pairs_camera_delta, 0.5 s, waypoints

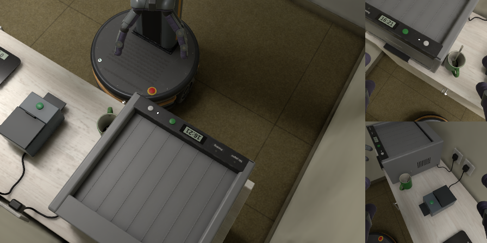R -484 -358 918, 35 88 33, -86 44 -27, 151, tips 22 -87 176, 22 87 176, -22 87 176, -22 -87 176. L -82 -195 1042, -6 85 52, -100 -4 -5, 151, tips 22 88 176, 22 -87 176, -22 -87 176, -22 87 176. Camera 1273, 6 -38 -92

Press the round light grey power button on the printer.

done
